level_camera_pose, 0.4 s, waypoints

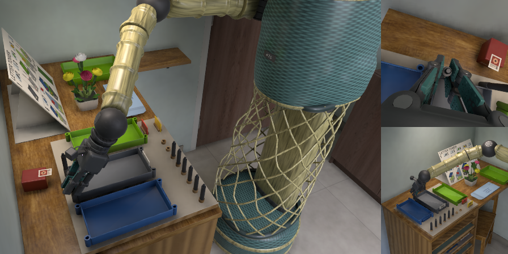R -278 755 641, -48 84 -27, -46 2 89, 13. Base. Camera 838, 5 62 78, 100 -8 0
R430689410452584473454502589013 B500500500

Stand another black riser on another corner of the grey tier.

R430687410452584473454502589027
